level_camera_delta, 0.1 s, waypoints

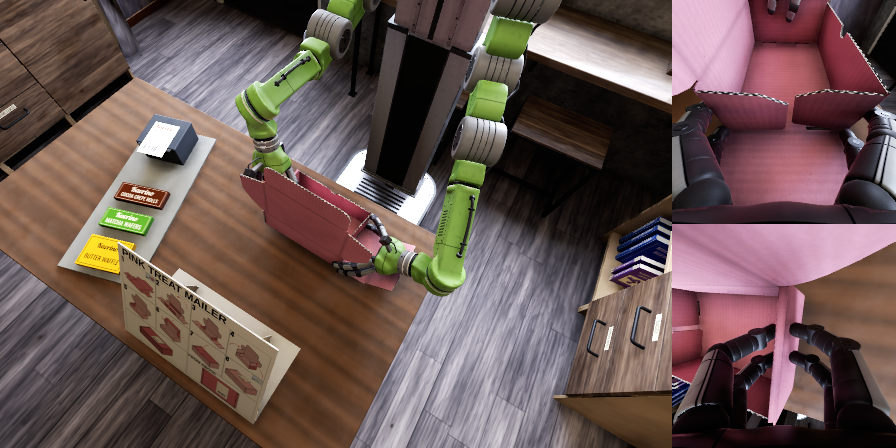R -125 798 487, 11 93 -36, -88 25 39, 9, tips 18 -11 143, 18 14 144, -18 13 143, -18 -11 144. L 72 854 377, -77 42 48, 53 -1 85, 126, tips 18 89 137, 18 -79 142, -18 -75 144, -18 77 143. Base. Camera 880, 3 89 46, 100 -3 0

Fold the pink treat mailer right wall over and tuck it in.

R501499501502499499491t500500500i500491497m500498499r500506497 L497502498500498500500t501482508i500506503m499511504r500496501 B500500499
